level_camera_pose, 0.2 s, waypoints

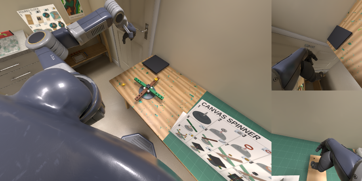R 744 472 -60, -18 92 35, 89 0 46, 24, tips 15 20 124, 15 74 126, 6 43 74, -10 40 66, -21 39 59. L -54 342 631, -27 91 33, -76 1 -65, 30, tips 15 -16 124, 15 -77 125, 6 -44 74, -10 -40 66, -21 -39 60. Base. Head 34 57. Camera 677, 0 84 54, 100 0 0
R686618235482592535589500546024t500500500i500500500m500500500r500500500l500500500 L487585408473591533424501435030t500500500i500500500m500500500r500500500l500500500 B500500500 E500500

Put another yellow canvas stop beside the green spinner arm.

R690628231484593534590500543024i500500499
